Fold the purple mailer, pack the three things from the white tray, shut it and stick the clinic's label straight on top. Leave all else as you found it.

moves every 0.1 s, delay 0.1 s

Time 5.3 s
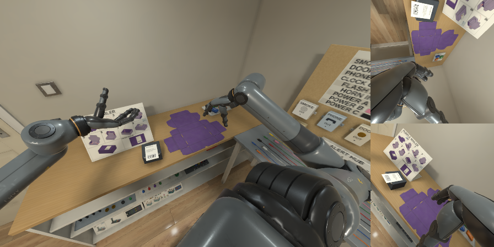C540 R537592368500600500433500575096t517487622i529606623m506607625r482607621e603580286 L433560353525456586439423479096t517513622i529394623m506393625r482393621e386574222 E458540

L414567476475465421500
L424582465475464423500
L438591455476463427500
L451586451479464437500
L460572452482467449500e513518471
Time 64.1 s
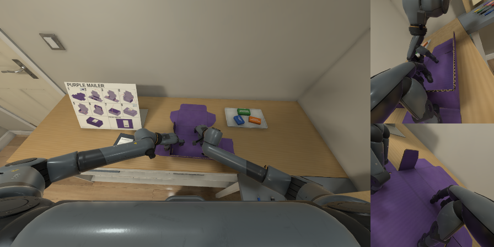C555 R522673345499600501478499598057t516495624i528594625m506543575r487540567e592608260 L487669328522598500409521464033t516488609i527423609m506454575r487460567e391589270 E500555

L521502493494518495500t502494498e516496526
Ri498483501 L522503489494518494500t503492497m500503500e517510513
Rt503521501 L522504487494517494500m500505498
R505522496i498484501 L520505484494516494500t505489495
L517505484494515494500t505488494m500507497
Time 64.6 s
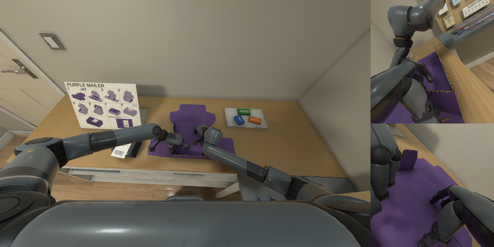C555 R522673345499600501478499597055t514496623i528592626m506543575r487540567e592608260 L494669323524596484403523494037t514491610i527423609m506452578r487460567e398585284 E500555

Rt507519502i499487501 L514505484494513494500t505487494
Ri499491501 L512505486495510494500t504487493m500507497
R505522496t508515501i499495500 L509505488496508495500t502488493
Rt509513501i500499500 L508504490497506496500t501489493m500506499
R505522497t509511501i500502500 L507503492497503496500t500490493m500507500
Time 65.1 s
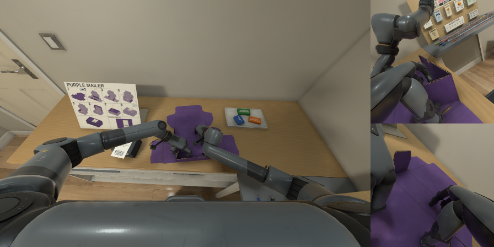C555 R522672345499600501476499597046t514502624i527584626m506543575r487540567e592607260 L497670316523594474405527514030t519485609i527423609m506453574r487460567e404590286 E500555

Rt509510501i500504500 Lt500490492m500508500
Rt510509501i501507500
R505521497t510508501i501509500 L505503494t500490492m500509500
Rt510506501i501511499 L505503494498499496500m500509501
Rt509505501i501513499 Lt499491491
Rt509503501i502515498 Lm500509501
Rt509502501i502516498 Lm500510502
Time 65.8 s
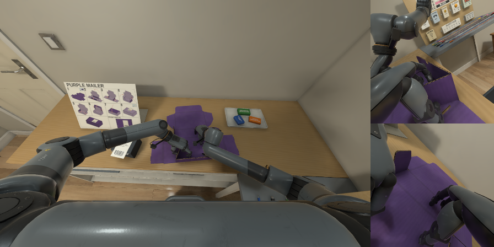C555 R522672344499600500476499597045t517503624i527586626m506543575r487540567e592607260 L497671316521594473405526517030t519485609i527423609m506454574r487460567e405590287 E500555

R503520498t508501500i501515497 Lt498491492
Rt507502500i501507498 Lm500509503
Rt507501501 Lt496492492m500508502
Rt507502501i500502500 Lm500508503
R501519496i500500501 L502501501499503496500t495492493
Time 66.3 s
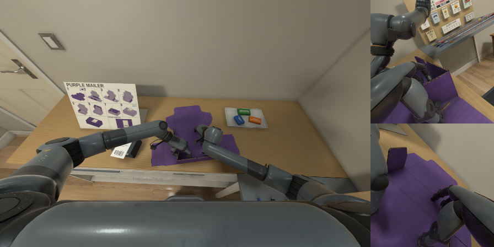C555 R522673345500600498477502597057t518499624i529602624m506543575r487540567e592607261 L497671314521593472405527516028t520484609i527423609m506455574r487460567e405590286 E500555

R502519495t507501500i500499500 L497501505499507496500t494492493m500508504
Ri500498500 L495500509499509496500
Rt506500500i499496500 L494500512499510496500t493494493m500506504
R502520495i499495501 L494500514500510497500t493495494m500505503
Rt506500500i499494501 L493501515500509498500t492497495m500505503
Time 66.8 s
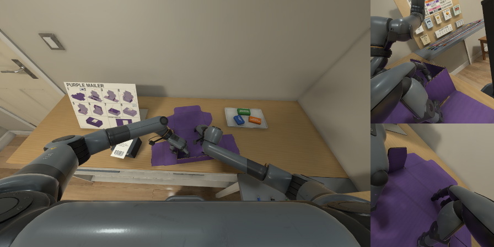C555 R522673345500600498477502597058t518499624i529602624m506543575r487540567e592607261 L494671316519593468409528529024t520481607i527423609m506458578r487460567e409591289 E500555

R502521495t506499500i499492502 L495502508499506498500t496502499m500498498
Ri499492502 Lt501507503m500494496
Ri499492502 L500501501t504508504m500494496
Rt505501501i499491502 Lt504507503
Ri499490502
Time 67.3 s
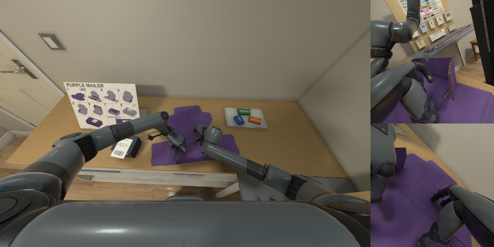C555 R522673345500600499477501597059t517497623i528600624m506543575r487540567e592607261 L492671320518593467412530537024t515481606i527423609m506458576r487460567e413591291 E500555

Ri499490502
Ri499490502 L500502502
Ri499489502 L500503502
hold
Ri499488501
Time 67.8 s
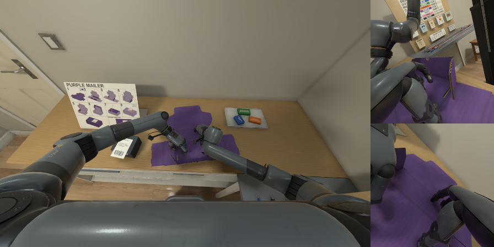C555 R522673345500600499477500597059t517496624i528599625m506543575r487540567e592607261 L492671320518593467412530537028t517484608i527423609m506456575r487460567e413591291 E500555

hold
Ri499487501
Ri499487502 L500495502
Rt505503500i499486502 L499483502e490489503
L496471503500497500500
Ri499485502 L493462502501491501500
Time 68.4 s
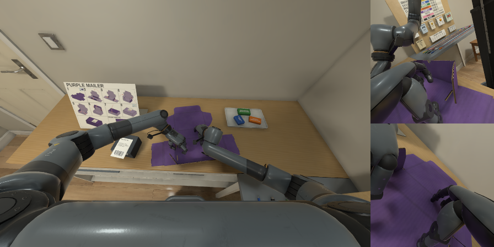C555 R522673345499600500477500597059t517495623i528598624m506543575r487540567e591607261 L491666320518593467412530536028t517484608i527423609m506456575r487460567e411589292 E500555

L492466500503483501500
Rt504504501i498484502 L492480497505475502500
L493492496506470502500e461478472
R503521492t504505501i498483502 L493496495506468503500
L494496496506471502500
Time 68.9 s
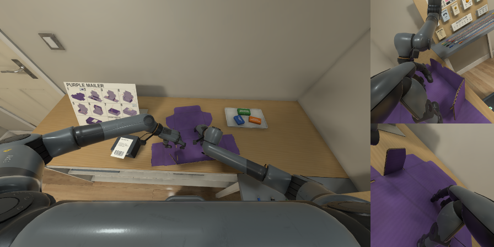C555 R522673346499600500477500597060t517495623i528598624m506543575r487540567e592607260 L487654319524596484403524500028t517484608i527423609m506456575r487460567e391578282 E500555

R503522492t505506502i498482502 L496496497505478501500e483480486
Rt505507502 L498497497503483500500e488492485
L499498497503484500500
Rt505508502i498482502 L498499496503483501500
Rt505509502i498482502 L496498497504480501500
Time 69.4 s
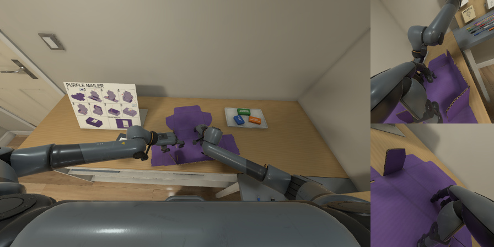C555 R522673346499600500477500597059t517495623i528597625m506543575r487540567e591608260 L485652317525597500409523465028t517484608i527423609m506456575r487460567e382573271 E500555

Ri498481502 L495499497505478502500e506543441
L495502497505474503500e516547435
L496505496504470503500e531551427
Ri498480501 L495510495502467502500
L495515493500466502500
